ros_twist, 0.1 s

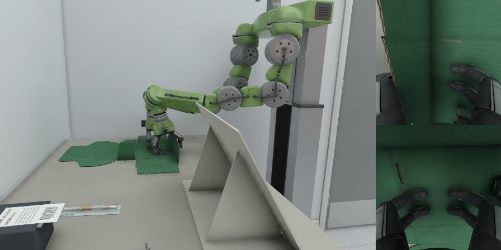R 560 -65 -3, 3 0 -100, 0 100 0, 32, tips 18 -25 127, 18 23 127, -18 24 128, -18 -24 128. L 487 55 7, -25 1 -97, 97 0 -25, 42, tips 18 28 129, 18 -30 131, -18 -31 131, -18 29 130. Base. Camera 605 1213 364, -16 -97 -20, -99 16 1

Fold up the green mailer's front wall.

right_twist: {linear: {x: -0.003, y: 0.001, z: 0.003}, angular: {x: 0.00, y: 0.00, z: 0.00}}
right_gripper: {position: 0.038}
right_thumb: {thumb_x: 0.000, thumb_y: 0.000, thumb_z: 0.000}
right_index: {index_x: 0.000, index_y: 0.000, index_z: 0.000}
right_middle: {middle_x: 0.000, middle_y: 0.000, middle_z: 0.000}
right_ring: {ring_x: 0.000, ring_y: 0.000, ring_z: 0.000}
left_twist: {linear: {x: 0.006, y: 0.000, z: -0.001}, angular: {x: 0.00, y: 0.00, z: 0.00}}
left_gripper: {position: 0.040}
left_thumb: {thumb_x: 0.000, thumb_y: 0.000, thumb_z: 0.000}
left_index: {index_x: 0.000, index_y: 0.000, index_z: 0.000}
left_middle: {middle_x: 0.000, middle_y: 0.000, middle_z: 0.000}
left_ring: {ring_x: 0.000, ring_y: 0.000, ring_z: 0.000}
cmd_vel: {linear: {x: 0.000, y: 0.000}, angular: {z: 0.00}}
